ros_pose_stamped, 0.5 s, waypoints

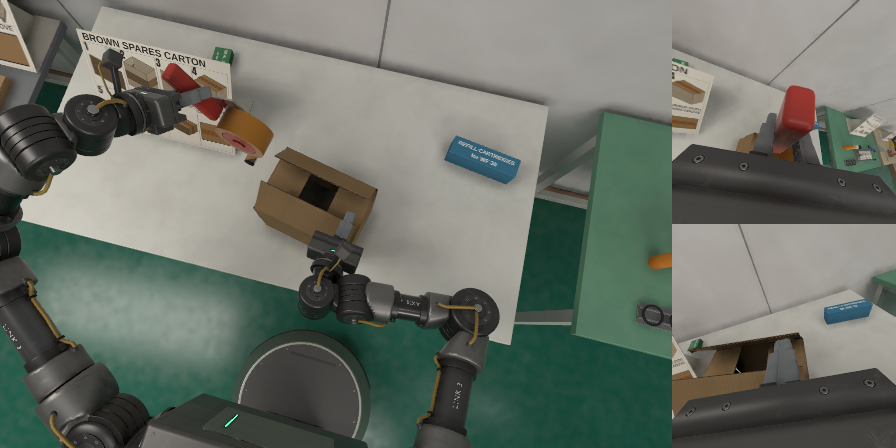R 571 -18 307, 93 -9 -36, -10 -99 -1, 0. L 676 305 533, 72 -43 -54, -16 -87 47, 22. Base. Camera 346 -52 1271, 21 6 -98, 27 -96 0
right_pose: {position: {x: 0.5713, y: -0.0177, z: 0.3069}, orientation: {x: 0.824, y: -0.044, z: 0.565, w: 0.025}}
right_gripper: {position: 0.0000}
left_pose: {position: {x: 0.6759, y: 0.3046, z: 0.5326}, orientation: {x: 0.878, y: 0.026, z: 0.404, w: 0.255}}
left_gripper: {position: 0.0219}
base: {forward: 0.0000, left: 0.0000, turn_left: 0.000}

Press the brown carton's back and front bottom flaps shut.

right_pose: {position: {x: 0.5992, y: 0.0041, z: 0.3013}, orientation: {x: 0.824, y: -0.047, z: 0.565, w: 0.027}}
right_gripper: {position: 0.0001}
left_pose: {position: {x: 0.6739, y: 0.2930, z: 0.5329}, orientation: {x: 0.878, y: 0.026, z: 0.404, w: 0.255}}
left_gripper: {position: 0.0000}
base: {forward: -0.0001, left: 0.0000, turn_left: 0.000}
